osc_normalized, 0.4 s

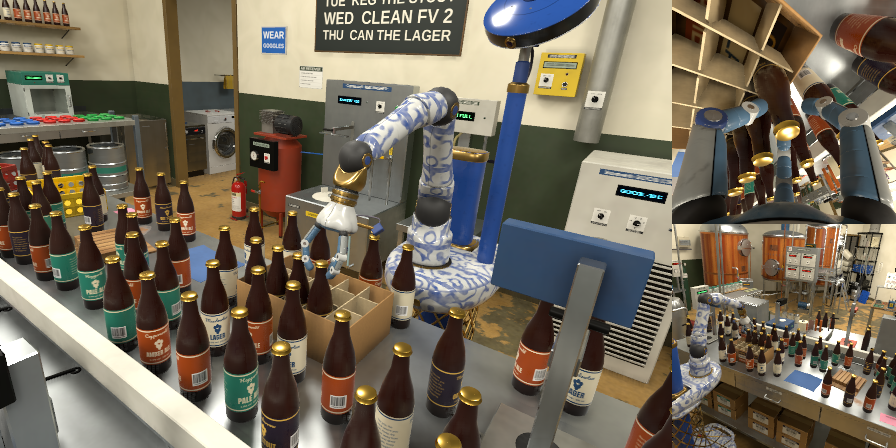R 570 -26 217, 31 -4 -95, 95 3 31, 45, tips 0 -30 146, 27 16 147, -27 15 147. Base. Camera 1250 480 632, -77 -54 -34, -59 80 5

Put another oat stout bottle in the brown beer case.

[0.001, 0.002, 0.061, 0.000, 0.000, 0.000, 0.22, 0.000, -0.037, 0.004, 0.032, 0.020, 0.000, -0.031, 0.018, -0.004, 0.000, 0.000, 0.000]
